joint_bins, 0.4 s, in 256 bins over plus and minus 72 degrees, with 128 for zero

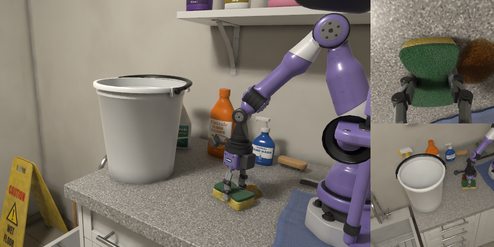R joints -5 16 130 0 34 25, 247 21 22, 1 0 -100, -34 -94 0, 42. Camera 25 640 374, 51 -82 -26, -84 -53 4

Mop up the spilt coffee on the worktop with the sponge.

128 128 128 128 128 128 129
